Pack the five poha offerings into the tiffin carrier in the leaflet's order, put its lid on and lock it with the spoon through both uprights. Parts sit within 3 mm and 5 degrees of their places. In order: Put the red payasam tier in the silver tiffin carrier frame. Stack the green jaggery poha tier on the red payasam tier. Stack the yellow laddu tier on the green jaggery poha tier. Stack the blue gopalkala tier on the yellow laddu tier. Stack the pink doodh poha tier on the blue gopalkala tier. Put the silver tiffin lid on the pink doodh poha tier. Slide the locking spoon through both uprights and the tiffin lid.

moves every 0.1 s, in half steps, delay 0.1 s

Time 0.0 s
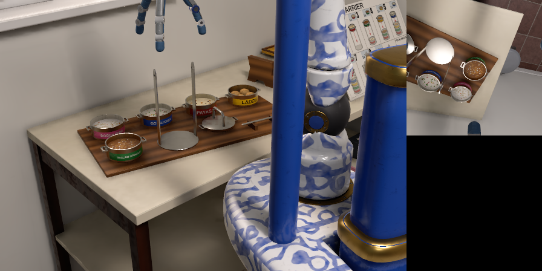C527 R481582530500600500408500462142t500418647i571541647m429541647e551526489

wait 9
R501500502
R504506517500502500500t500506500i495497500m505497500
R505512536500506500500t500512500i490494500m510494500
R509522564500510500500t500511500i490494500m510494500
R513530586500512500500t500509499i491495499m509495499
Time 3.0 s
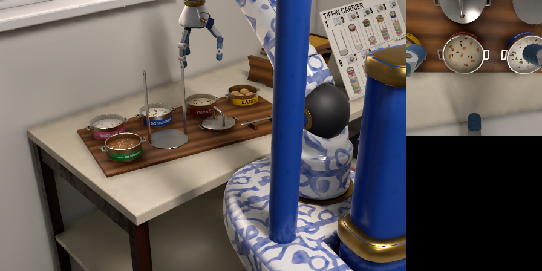C527 R496627615500600499400500506111t500437647i555532647m445532647e521558540

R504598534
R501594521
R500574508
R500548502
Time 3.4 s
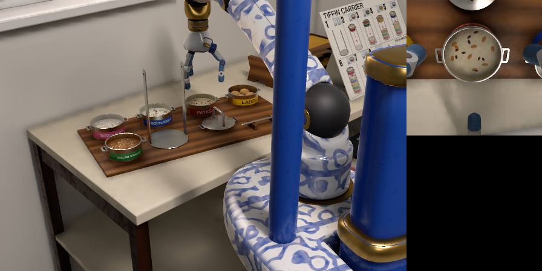C527 R497645621500600499400500506111t500437647i555532647m445532647e520566546

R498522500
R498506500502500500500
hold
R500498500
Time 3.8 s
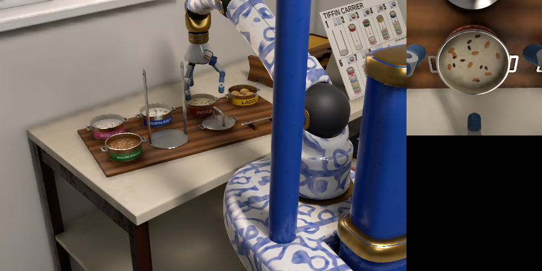C527 R497652622500600500400500506111t500437647i555532647m445532647e520567547

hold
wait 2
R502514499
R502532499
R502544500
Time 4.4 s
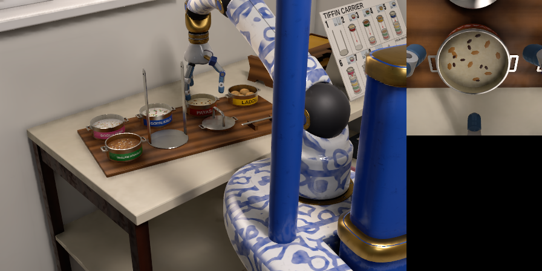C527 R497652622500600500400500506111t500437647i555532647m445532647e520567547

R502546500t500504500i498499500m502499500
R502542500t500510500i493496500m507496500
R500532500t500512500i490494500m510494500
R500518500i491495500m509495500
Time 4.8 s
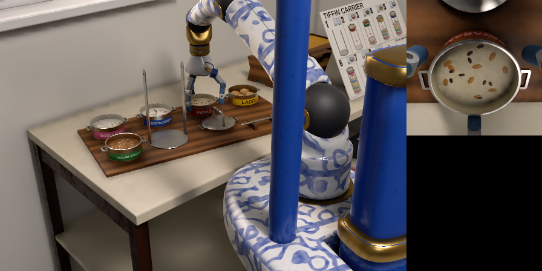C527 R497662622500600500400500506105t500441647i553531647m447531647e519571549

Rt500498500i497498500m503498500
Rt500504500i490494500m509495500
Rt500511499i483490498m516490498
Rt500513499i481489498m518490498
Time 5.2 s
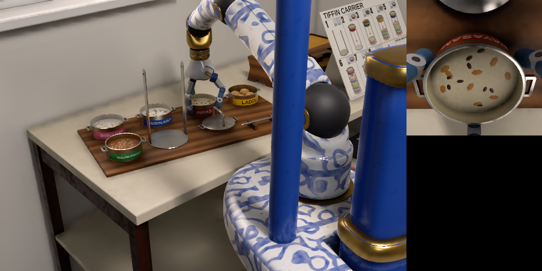C527 R497664622500600500400500506092t500446647i547527647m454526647e519572549

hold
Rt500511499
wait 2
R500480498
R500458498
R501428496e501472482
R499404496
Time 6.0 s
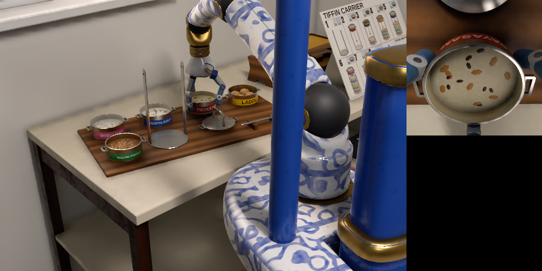C527 R497659621500600500400500506090t500446647i546526647m454526647e519568547

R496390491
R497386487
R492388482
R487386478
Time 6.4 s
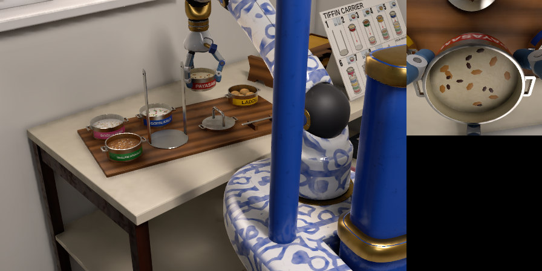C527 R497636619500600500400500506090t500446647i546526647m454526647e522560542

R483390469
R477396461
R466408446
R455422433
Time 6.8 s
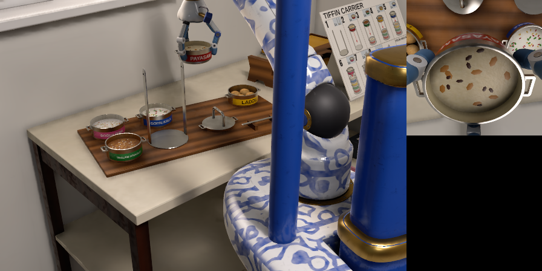C527 R494616613500600500400500506090t500446647i546526647m454526647e522554537

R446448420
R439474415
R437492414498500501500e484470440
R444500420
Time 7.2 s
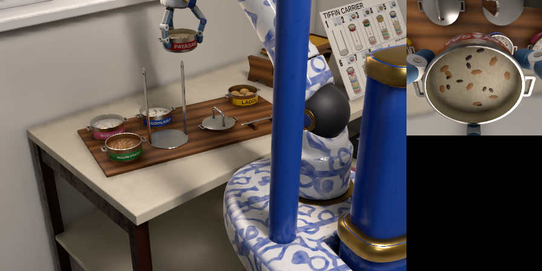C527 R481605596499600500400499507090t500446647i546526647m454526647e520545523

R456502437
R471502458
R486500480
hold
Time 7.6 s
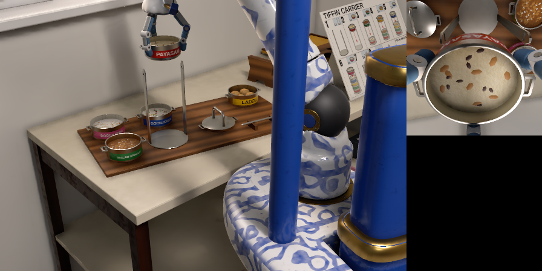C527 R473606585499600500400499507090t500446647i546526647m454526647e519542517

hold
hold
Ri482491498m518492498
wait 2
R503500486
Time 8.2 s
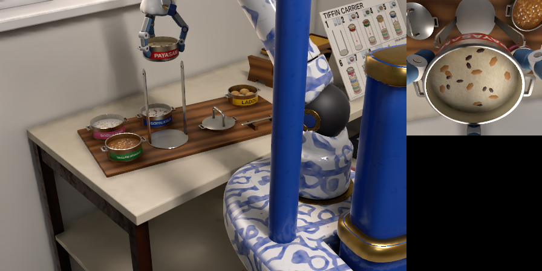C527 R472606584499600499400499507090t500446647i546526647m454526647e519542517

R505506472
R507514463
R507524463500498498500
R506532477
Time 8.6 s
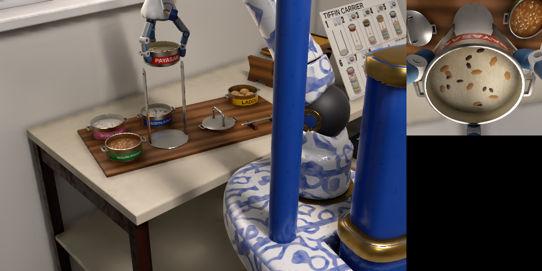C527 R473609577499600500400499506090t500446647i546526647m454526647e521539512

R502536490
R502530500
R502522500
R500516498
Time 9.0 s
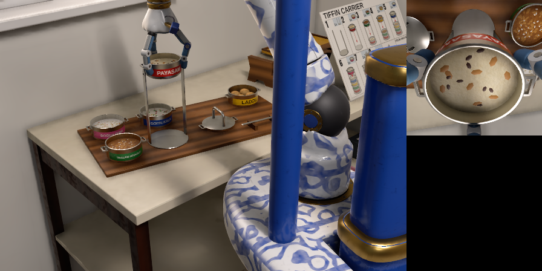C527 R474616576500600500400500506090t500446647i546526647m454526647e521539512

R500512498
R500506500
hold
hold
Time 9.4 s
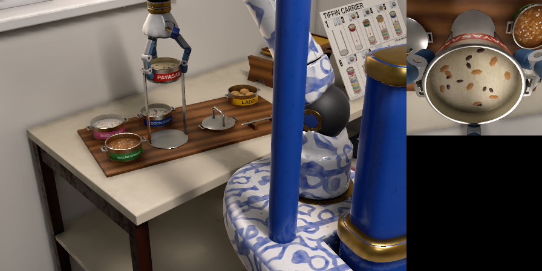C527 R474618576500600500400500506090t500446647i546526647m454526647e521539512

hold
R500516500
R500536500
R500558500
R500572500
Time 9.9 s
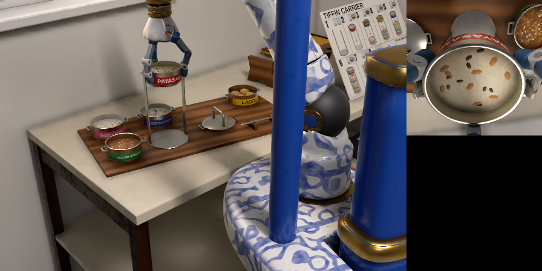C527 R474622576500600500400500506090t500446647i546526647m454526647e520540512

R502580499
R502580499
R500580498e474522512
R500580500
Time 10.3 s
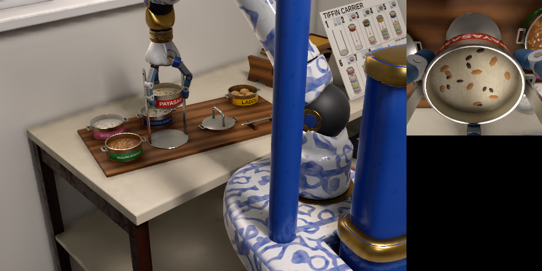C527 R474641576500600499400500506090t500446647i546526647m454526647e515544516

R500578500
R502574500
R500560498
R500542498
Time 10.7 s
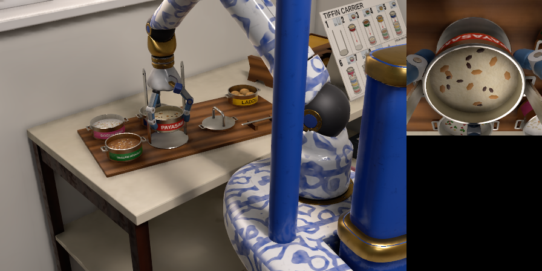C527 R474657576500600499400500506090t500446647i546526647m454526647e510550520

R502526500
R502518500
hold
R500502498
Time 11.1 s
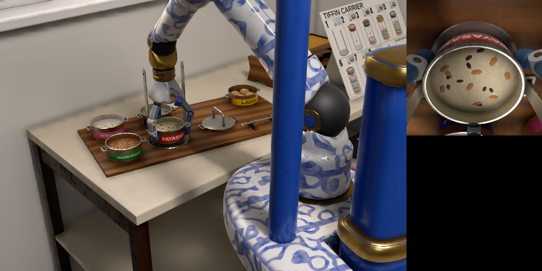C527 R474663576500600499400500506090t500446647i546526647m454526647e509552521

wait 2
R500500500t500509500i487493499m513494499
Rt500503500i495498500m505498500
Rt500499500i501500500m499500500
Rt500499500i501501500m499501500
Rt500498500i501501500m499501500
Rt500498500i502501500m498501500
Rt500496500i504502500m496503500
Ri503502500
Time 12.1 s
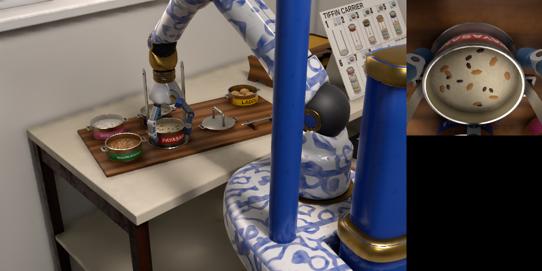C527 R474663576500600500400500506096t500443647i549528647m452527647e509552521

hold
hold
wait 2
R500482500t500496500i504502500m495503500
R500462500i504503500m493504500
